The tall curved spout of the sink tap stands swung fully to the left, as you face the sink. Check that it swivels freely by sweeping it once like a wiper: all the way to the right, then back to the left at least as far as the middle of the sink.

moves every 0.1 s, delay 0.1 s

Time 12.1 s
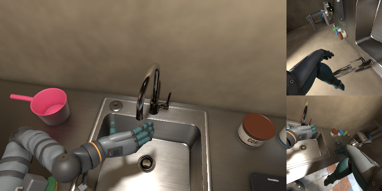C551 R495606259500600500581500559096t515488623i521606624m504606625r487607622l472604602e509572187 L491633325519534592402500520096t515513623i521394624m504394626r487393621l472395602e408641317

L500499498
hold
hold
hold
hold
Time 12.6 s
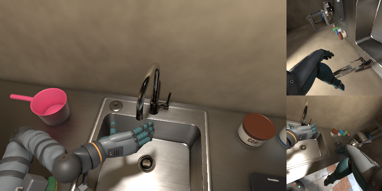C551 R495606259500600500581500559096t515488623i521606624m504606625r487607622l472604602e509572187 L491633325519534592402500520096t515513623i521394624m504394626r487393621l472395602e408641318

hold
hold
hold
hold
hold
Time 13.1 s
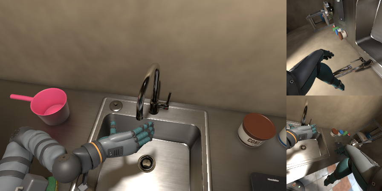C551 R495606259500600500581500559096t515488623i521606624m504606625r487607622l472604602e509572187 L491633325519534592402500520096t515513623i521394624m504394626r487393621l472395602e408641318

done
